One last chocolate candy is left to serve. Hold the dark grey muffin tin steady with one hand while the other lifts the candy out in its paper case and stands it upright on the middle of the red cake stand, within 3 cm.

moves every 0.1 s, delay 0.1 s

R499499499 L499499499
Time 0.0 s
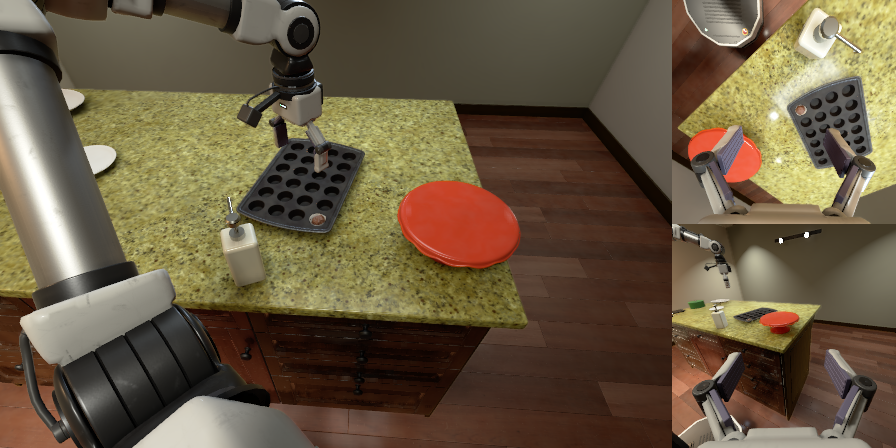C546 R648599246461507592592502539096e630547148 L486592380500600500429500571096e425512336

R499496499 L499497499
R499489499e501489503 L498490499e503490501
R498481499e501480503 L498482499e502482501
R498475499e501476502 L498476499e503476500
R498473498e500477500 L499474499e504476499
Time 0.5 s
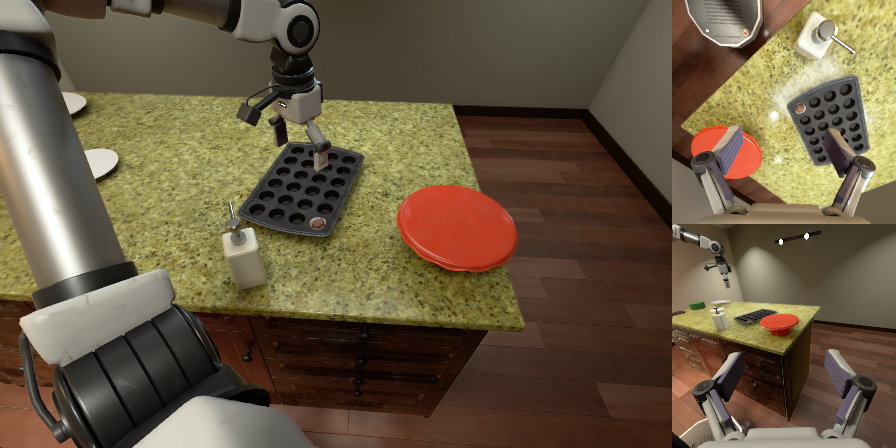C546 R648598246461507592592502539096e629547147 L486591379500600500429500571096e425512336

R499476498e500477502 L499475499e504476500
R499480499e502477505 L499480499e503478502
R499487499e503480508 L499488500e502484504
hold
hold
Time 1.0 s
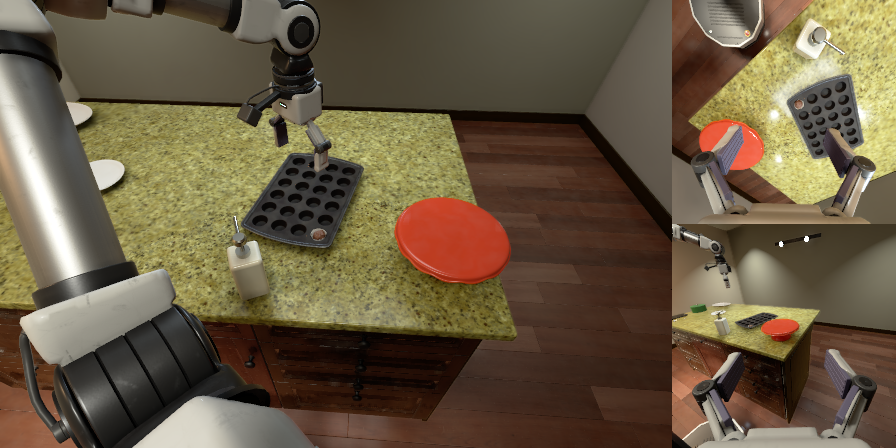C546 R648600246461507592592502539096e630547148 L486592380500600500429500571096e425512336

hold
hold
hold
L498501500500498500500
L498504503499495499500
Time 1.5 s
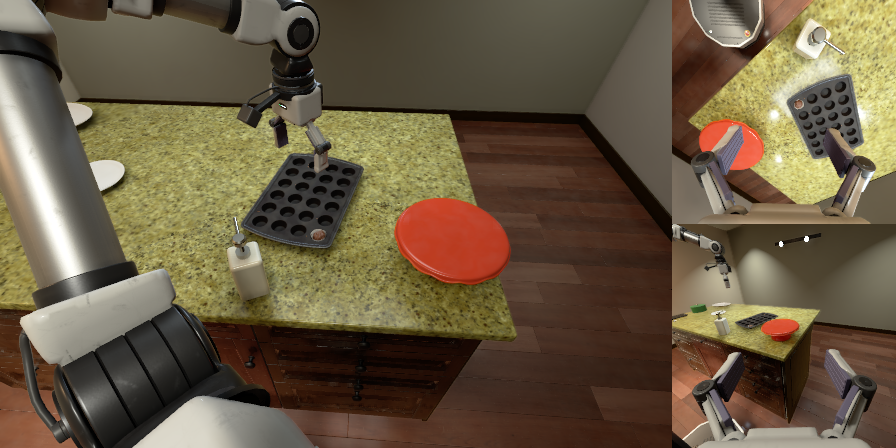C546 R648599246461507592592502539096e630547148 L486592380500600500428500570096e425512337

L497508506498491498500
L497511509497487498497
R498499500 L496513511496483497500
L496514511496482497497
L496514511497482497500
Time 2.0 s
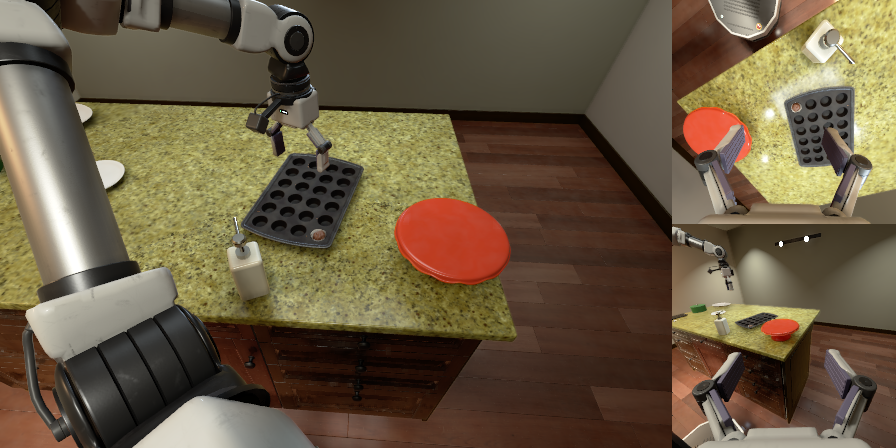C546 R648599246461507592592502539096e630547148 L485599385505600494414507550092e423519341

L496514512497482497500
L496514512496481497500
L497514512496481497500
L497515512497482497500
L496514511497482497496
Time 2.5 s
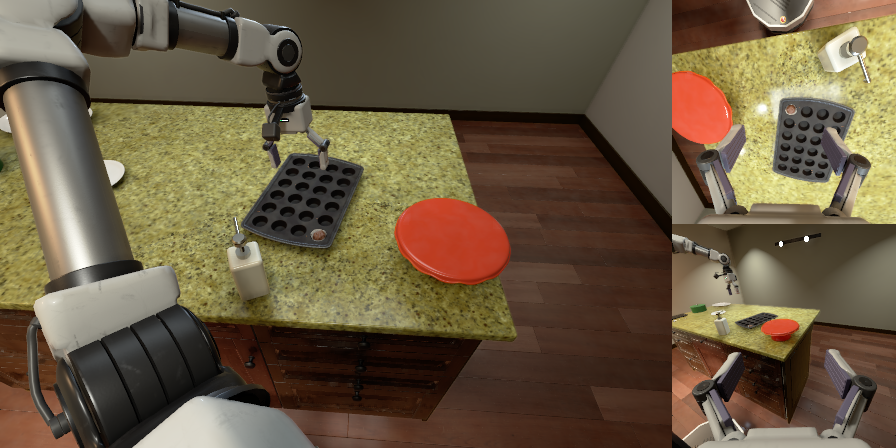C546 R648599246461507592592502539096e630547148 L484607391513599490402514517092e422526346

L496514511496481497500
L496514512496482497497
L496515512497482497500
L497514512497482497500
L497514511496482497500
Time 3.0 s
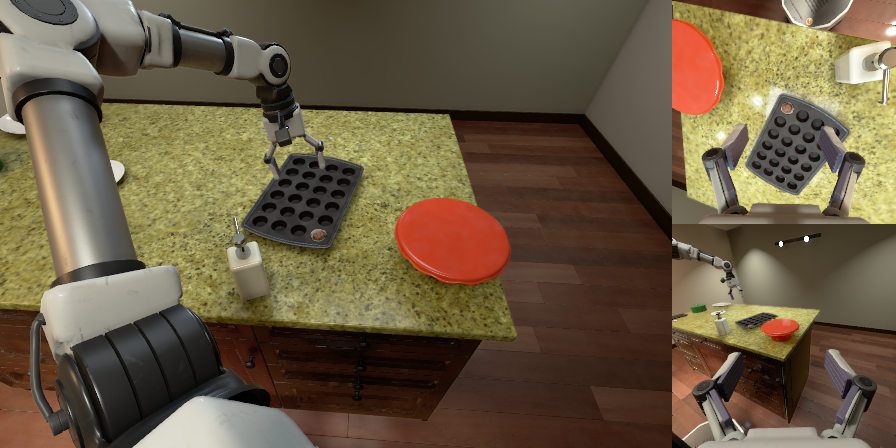C546 R648599246461507592592502539096e630547148 L482615398522597488404520482086e421533350

L496514512496481497500
L496514512497481497500
L497514511497482497496
L497514512497482497500
L496514512496481497497
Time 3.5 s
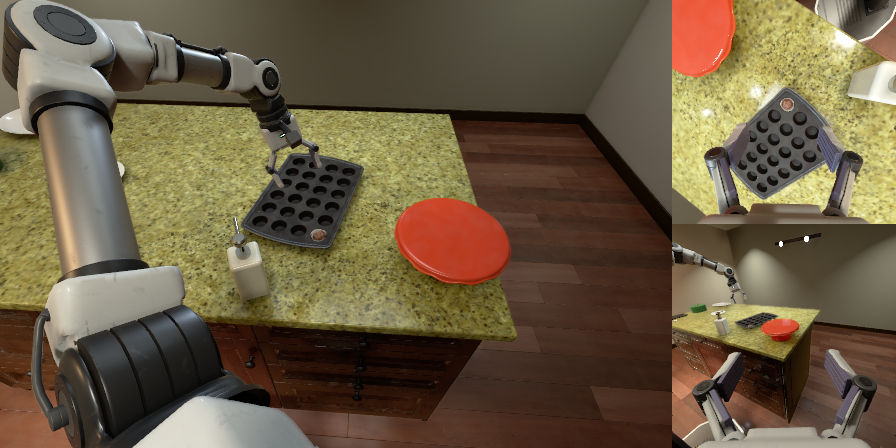C546 R648599246461507592592502539096e630547148 L481623405531595490417522449082e421539353

L496514512496482497500
L497514512497482497500
L497514511497481497500
L496514512497481497500
R499499498 L496514512497482497500
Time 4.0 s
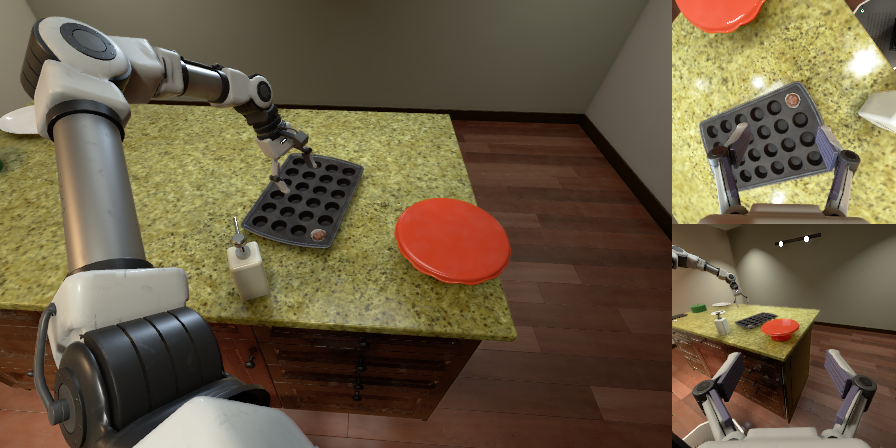C546 R648599246461507592592502539096e630547148 L480631412538592495440521422081e422544355

L496514512496482497496
L497514512496481497500
L497514512497481497496
L497514512497482497500
L496514512497482497500
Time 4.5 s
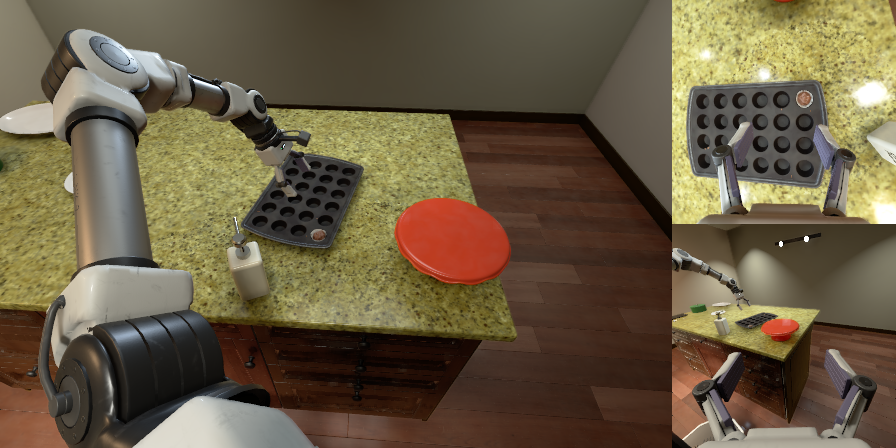C546 R648599246461507592592502539096e630547148 L478639419544590502471517406076e425548358

L496514512497481497500
L496514512496481497497
L496513511496482497500
L497513512497482497500
L497514512497482497500
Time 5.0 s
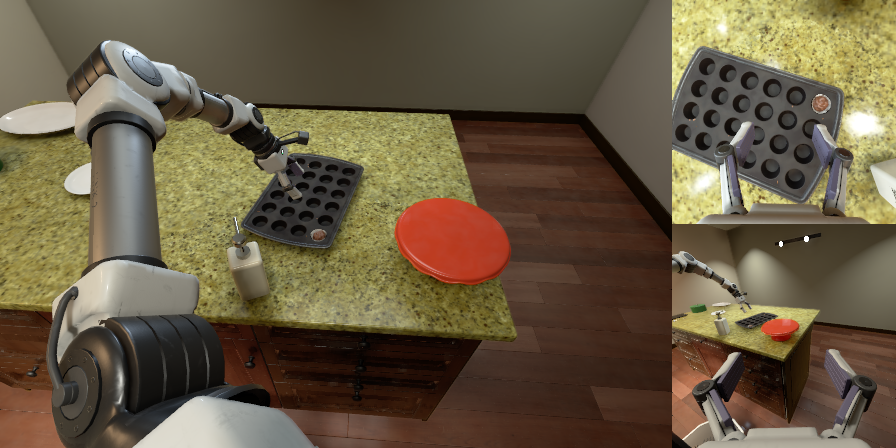C546 R648599246461507592592502539096e630547148 L477647427546588511505510401073e430552361

L496514512496481497500
L496515512496481497500
L496517511497483498497
L497521510498484498500
L497525508498486498500
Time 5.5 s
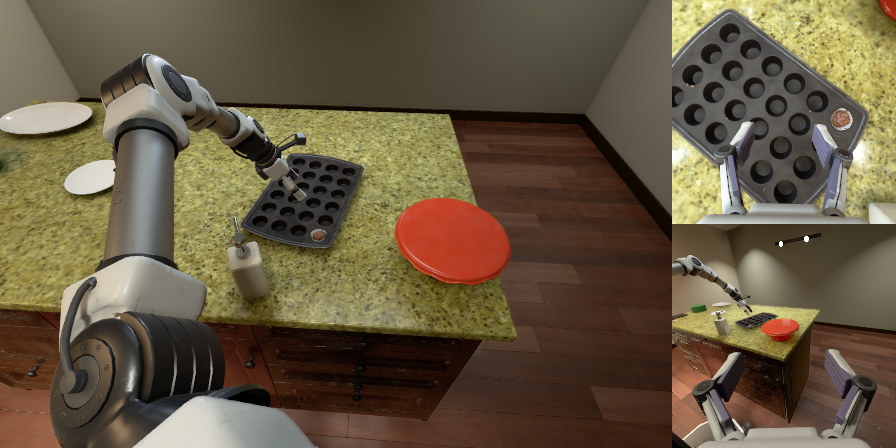C546 R648599246461507592592502539096e630547148 L475657433545587520538502407070e438558364

L498523505499491498500
L499517502500496499500
L499510499500499500500
L499504498
hold
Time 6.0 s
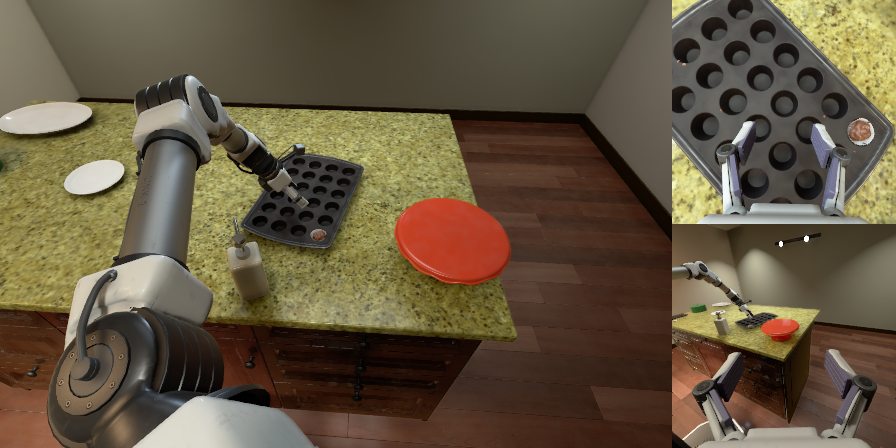C547 R648599246461507592592502539096e630547147 L474666435545587522545500411070e443564366

hold
L500499499
hold
R499500499 L500500499
R496502501501499499500 L500505499
R491505505503499497495 L500512499
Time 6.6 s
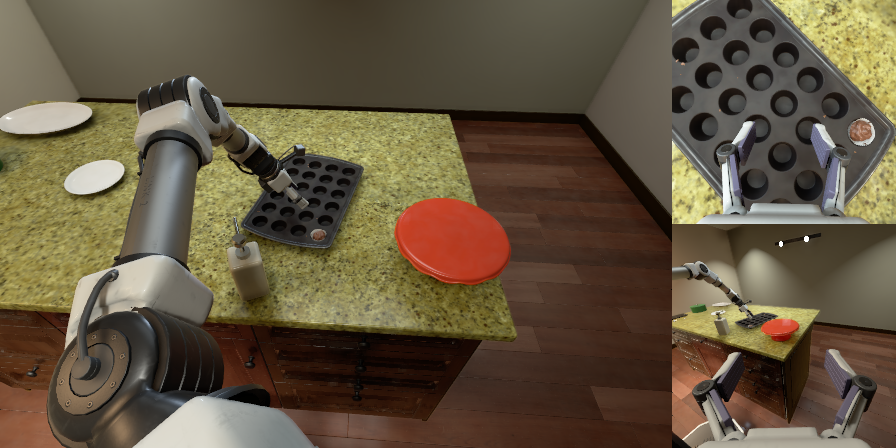C546 R648600246460507592592502539096e630547149 L475666435545587523545500411070e444565367

R484511511506497495500 L501520500
R478517517508495493491 L501525500500500500488
R473522522510494491500 L500522500
R469525525512494489495 L500515499
R467526524512494489500 L502507497
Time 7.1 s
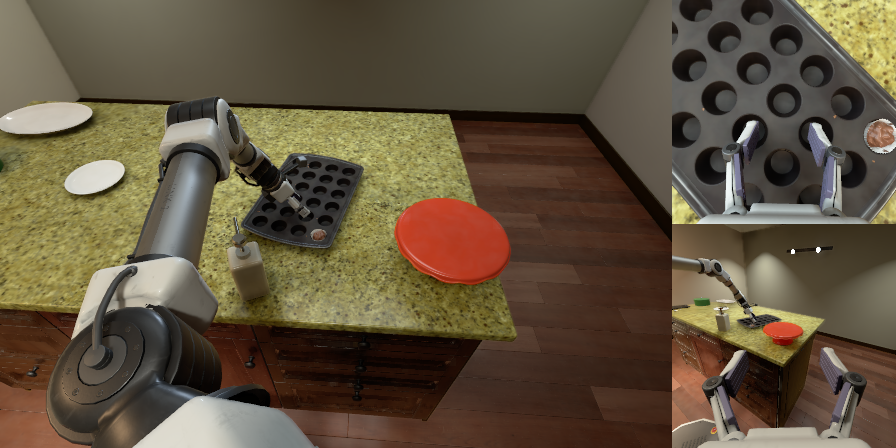C547 R638608255454500589588485545084e636544172 L475677435545587522545500411058e450574368

R467526523512493489496 L507501495501500499500
R468526523512493489500 L516499491501500498500
R468527525512494489495 L526499487501500497500
R470527525512494489500 L536499483501499496500
R472527524512494489495 L544500478500499496500
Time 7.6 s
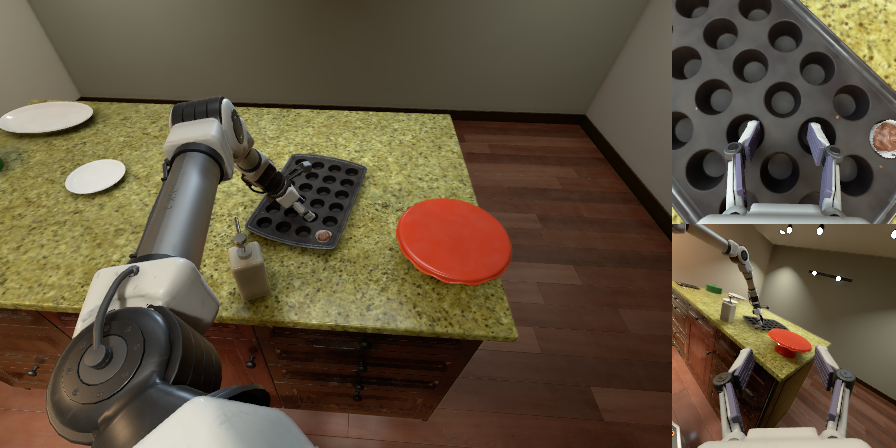C547 R621622269443491582576458549073e639554208 L482678432546585526548501412062e454570368

R472527524512493489500 L546500472500498497500
R471527523512494489496 L543501468500497498500
R470527523512494489500 L538501463499496499500
R468526524512494489495 L532501459498496499505
R468526524512493489500 L527502454498496498500
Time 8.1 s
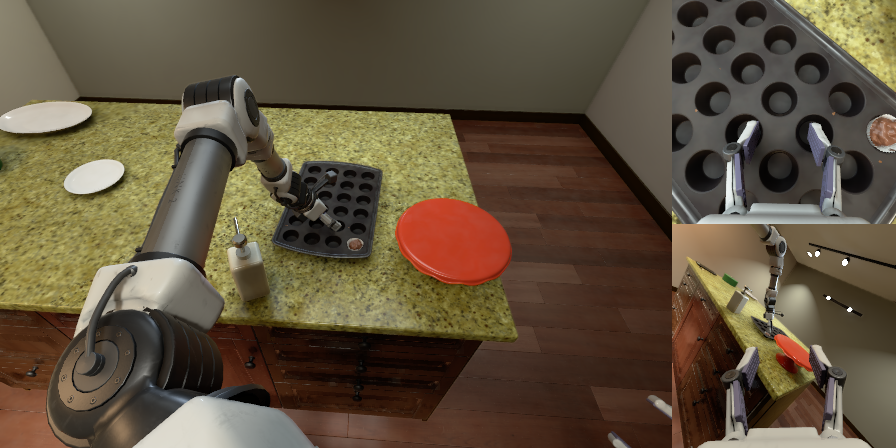C547 R604637282431487571559433545061e629569234 L501677419546583533556502417062e461562367

R469526523512494489496 L522503450498496498500
R469527523512494489500 L516503446498496499500
R470526523511494489495 L512503444497497500500
R469527525511494489500 L508504444497498500500
R470526524511494489496 L505504446496499499506
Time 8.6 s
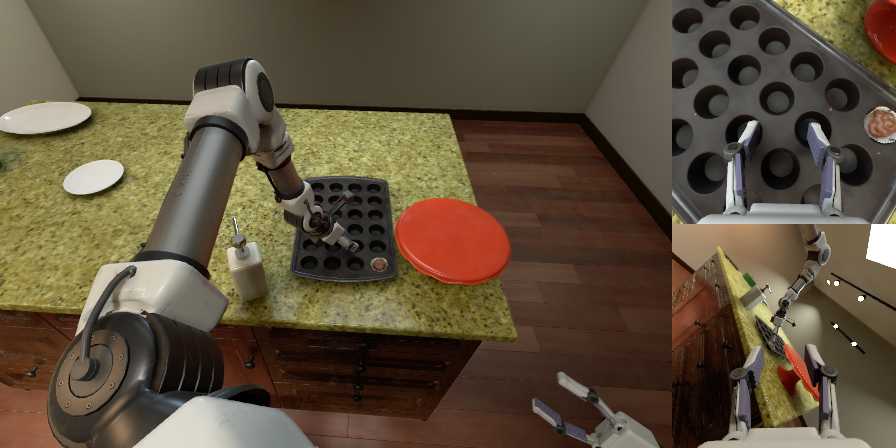C547 R587651296420487559539414534050e615584252 L509677398543582538562503422061e467556366

R469527525512494488500 L501504445497500498500
R470527525512495488495 L500504445498500497500
R470526524512495488500 L499504446501501496500
R470527524512494488496 L498504447502502494500
R470526524511495488500 L499505454501502494500
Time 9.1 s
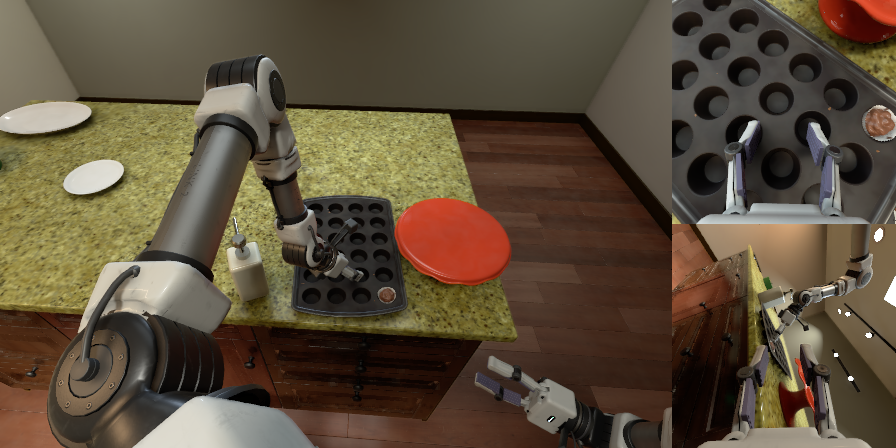C547 R570666310411492546517403516038e601599260 L510677374547579541563503422060e471558366

R469525524510495489497 L500505461500502495500
R470521522509496491500 L500506471499502496500
R473516519507497493500 L500506479498501498510
R481509512503499495500 L500505486497501499507
R488503506501501497500 L501503491
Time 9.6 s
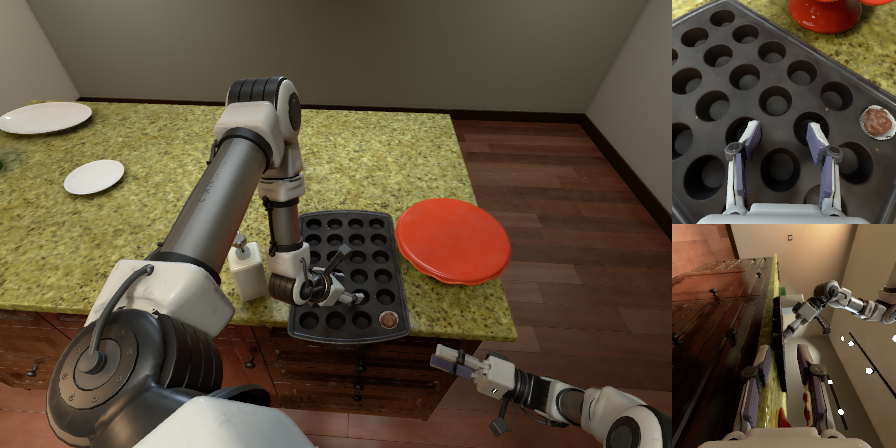C547 R553677322407498536502400500034e588612263 L509677361552574543562502422067e476564366

R495500502 L500500495
hold
hold
hold
hold
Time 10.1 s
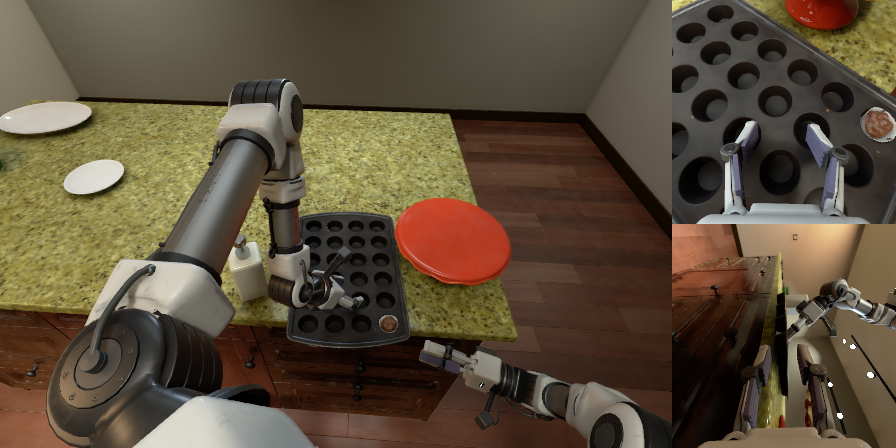C547 R551678323407500537500400499034e587611264 L509677361553574542562500422065e476564366

hold
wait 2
R500498497
R500498496
R500498497
hold
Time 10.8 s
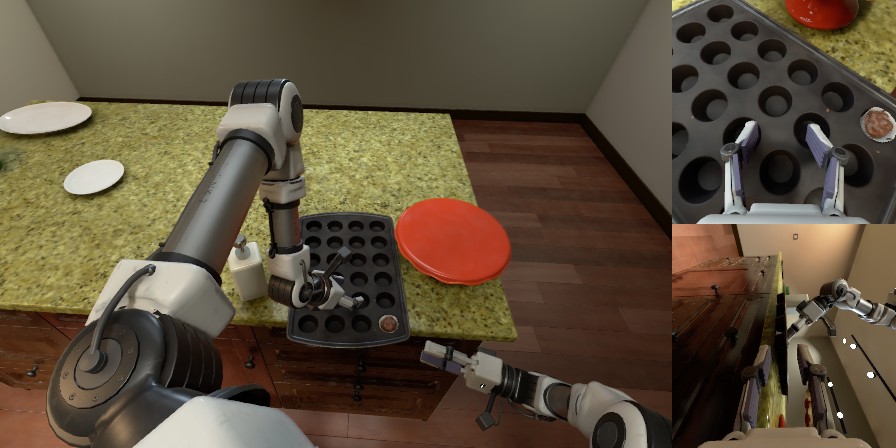C547 R552678323407500537500400499034e588610264 L509677361553574542562500422065e476564366

hold
R497498501500501500500 L500494496
R494498505500503500500 L500487496
R489498510500506500500 L501474497500502500500
R486499513500508500500 L503466496500504499500
R484499512500506500500 L508471491500510499500
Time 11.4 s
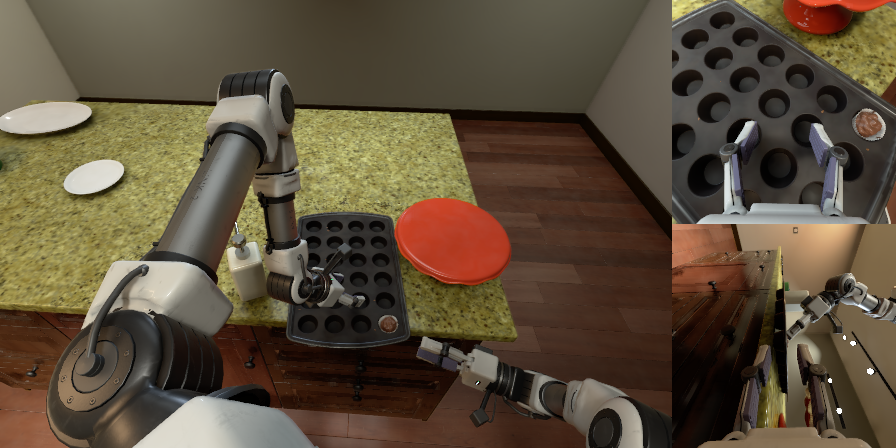C547 R548677327410500543500400500034e585609266 L510670360553574540560500420067e466556366

R485499508500503500500 L513484486500515499497
R489499505 L517493484501518499500
R492499503500501500466 L518497483501518499495
R496499501 L518498483500518498500
L517497483500519498500
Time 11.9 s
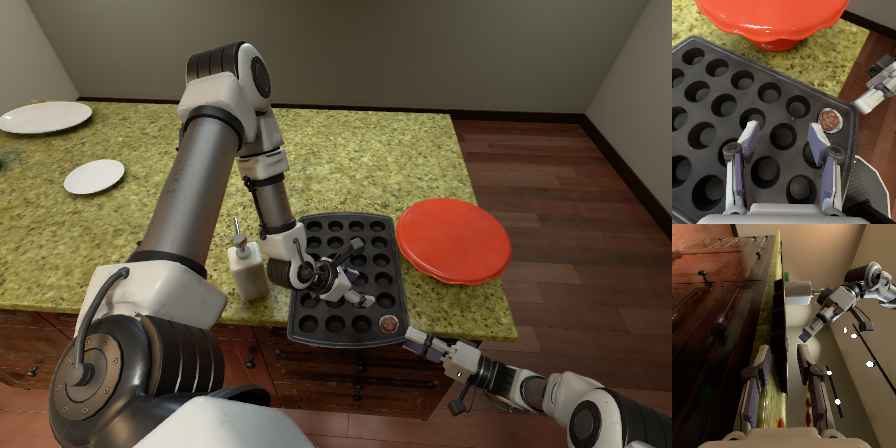C547 R542677331412500547500400500028e581609267 L517664353563573525536500407062e467551365

L515497483500519498500
L515498483500518499500
L516498483500518499497
L515498483500518499496
L513500484500516498500
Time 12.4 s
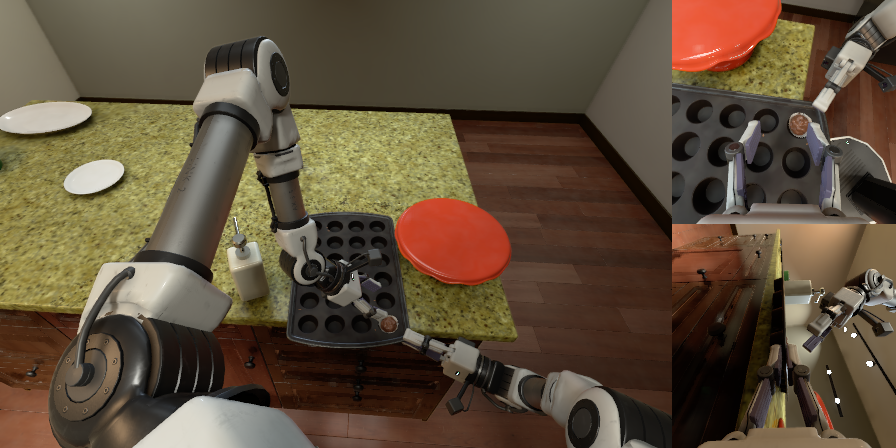C547 R542677331412500547500400500006e581609267 L526663345570572502503500400058e475549363

L512501487500514498500
L509503490500511499500
L505504493500507500500
L502504495500503500500
L501502498
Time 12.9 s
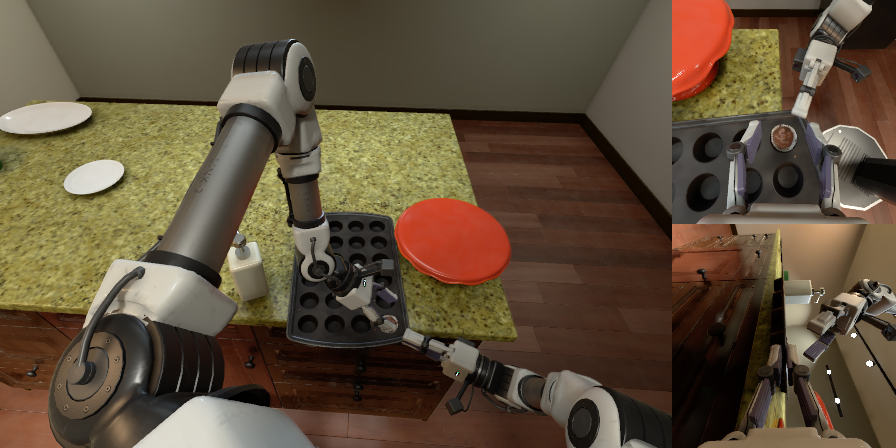C547 R542677331412500547500400500006e581608268 L531665340569571488483500401058e482550362

hold
hold
L499499498
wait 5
L500499497
hold
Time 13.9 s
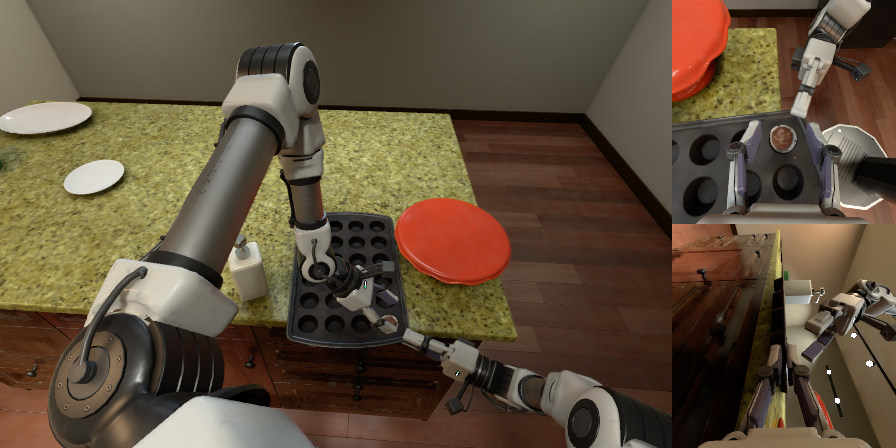C547 R542677331412500547500400500006e581609267 L531665340570571488483500401058e483551362

hold
L499499498
hold
L500499498500500500495
L500503499
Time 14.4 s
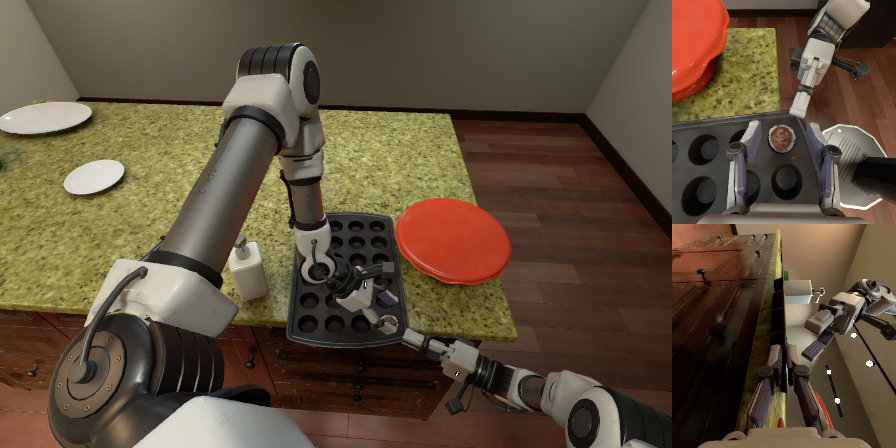C547 R542677331412500547500400500006e581609267 L531665339570571488483500401057e483551362

L500508499501500500496
L500514499
L501516499
L500514499
L499509498
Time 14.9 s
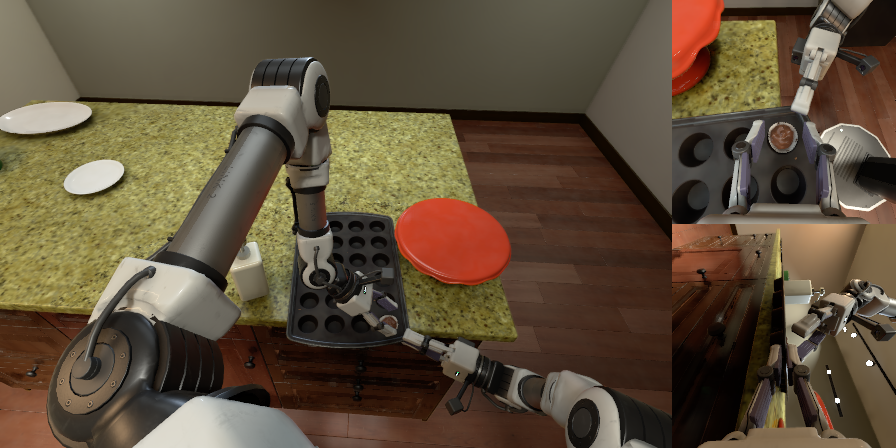C547 R542677331412500547500400500006e581608268 L531672340570571488483500401049e487557362

L499504498500500500500
L500503498
hold
L500503499500500500490
hold
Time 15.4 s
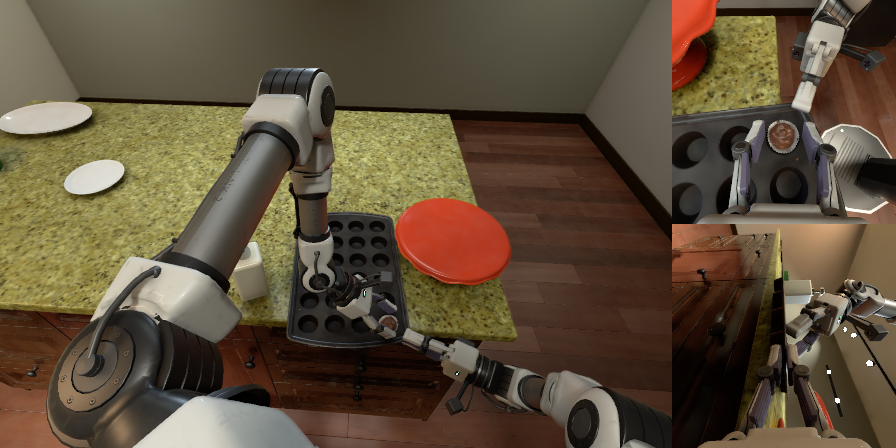C547 R542677331412500547500400500006e581609268 L531673340570570488483500401049e488558363

hold
hold
hold
hold
L500498498501500501497
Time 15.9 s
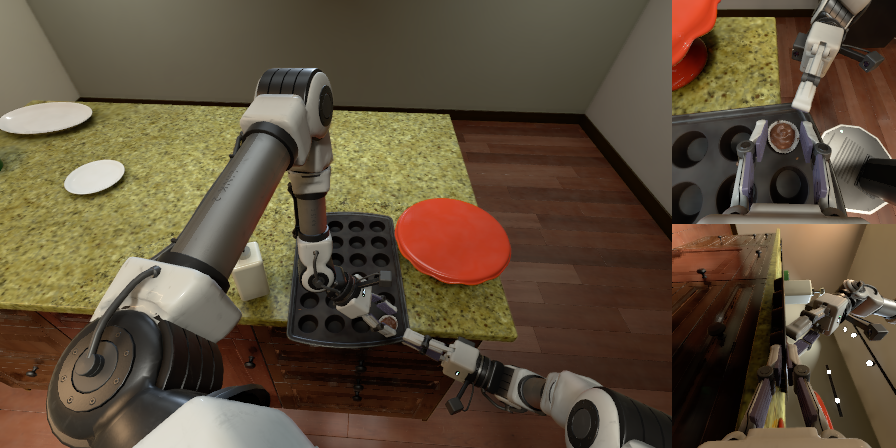C547 R542677332412500547500400500006e581609268 L531673340571570488483500401042e487558363

L500492498
L501484498
L500476499
L500465499
L501455500
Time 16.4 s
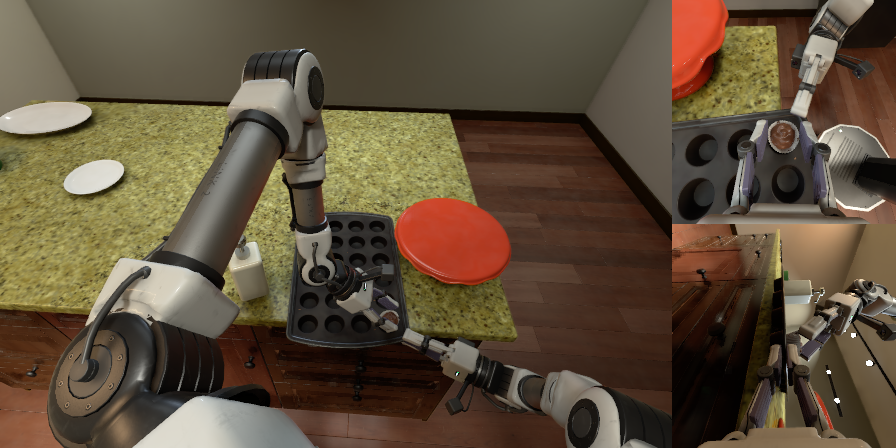C547 R542677331412500547500400500006e581609267 L531663340570571488483500401041e481549362

L507452506500497500500
L516456515500493500500
L526468527500489500500
L534481535500486500500
L537489539500485499500
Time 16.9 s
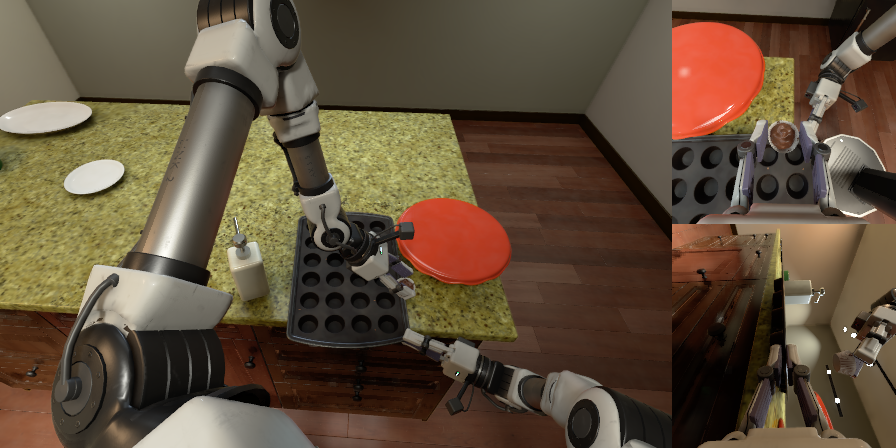C547 R542677331412500547500400500006e582609268 L541644351570571499498500400041e482530354

L537492539500484499500
L536492540500483500500
L536492539501484500500
L537492540501484499500
L536493539501484499500
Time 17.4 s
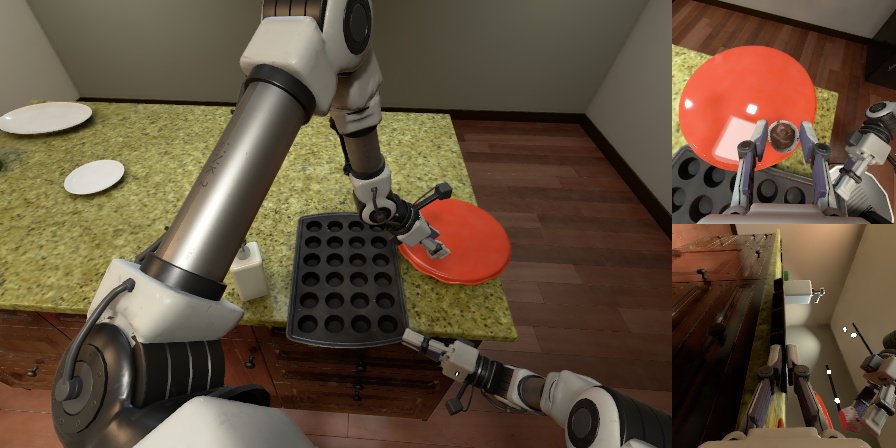C547 R542677331412500547500400500006e581608268 L560640373568571518526500404041e500528346

L534495537501484500500
L531500533501486500500
L523510525501489500500
L514520515501493500500
L506520506
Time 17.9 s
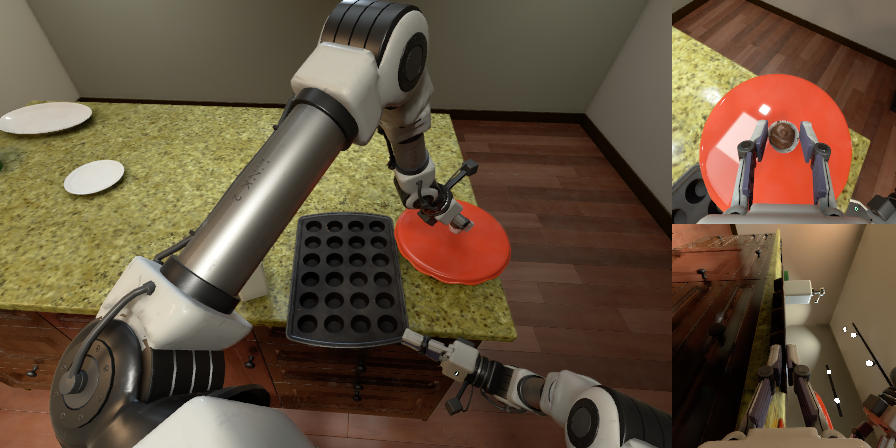C547 R542677331412500547500400500006e581608268 L575643388562571533546500411041e513536342

L501515500
L499510498
L499506498
hold
hold
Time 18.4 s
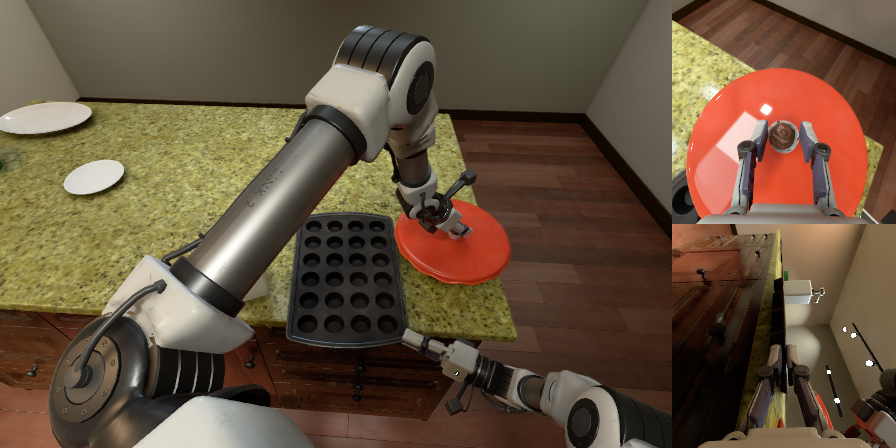C547 R542677331412500547500400500006e581608268 L575648389562571533547500412041e515540343

hold
L500501498
L500502498500499500521
hold
L500502498500500500500
L500499499
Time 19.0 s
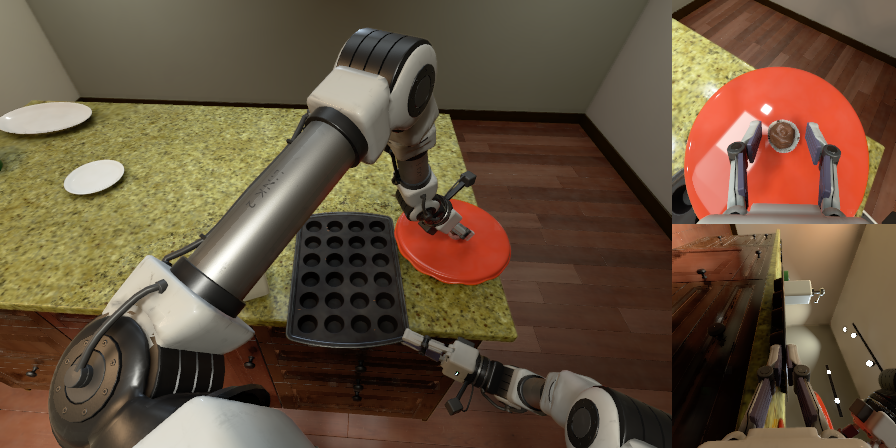C547 R542677331412500547500400500006e581608268 L575649389562571534548500412062e515541343

R500500499500499500528 L499497499
L499492498
L498486498
L491478496
R500498498 L480474494500499500500
